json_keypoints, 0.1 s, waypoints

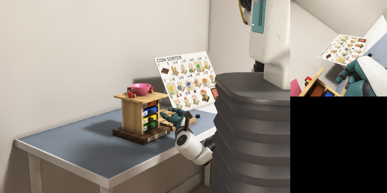R 243 -495 114, 69 -71 16, -73 -67 13, 17, tips 15 24 125, 15 70 125, 7 44 74, -10 41 66, -21 39 59. Base. Camera 349 850 516, -1 -97 -24, -100 2 -1
{"arm": {"points": [160.2, -410.0, 95.0, 256.3, -482.4, 111.6, 229.1, -507.7, 116.5], "thumb": [15.3, 24.2, 124.6], "index": [15.4, 69.7, 125.4], "middle": [6.7, 43.5, 74.2], "ring": [-10.0, 40.6, 66.1], "little": [-21.2, 39.5, 59.0]}, "base": [0.0, 0.0, 0.000]}

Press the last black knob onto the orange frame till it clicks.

{"arm": {"points": [139.9, -421.2, 75.8, 222.9, -496.8, 122.1, 194.3, -520.8, 119.1], "thumb": [15.4, 24.1, 124.6], "index": [15.4, 69.9, 125.3], "middle": [6.7, 43.5, 74.3], "ring": [-10.0, 40.8, 65.5], "little": [-20.9, 39.5, 59.1]}, "base": [0.1, -0.2, 0.000]}
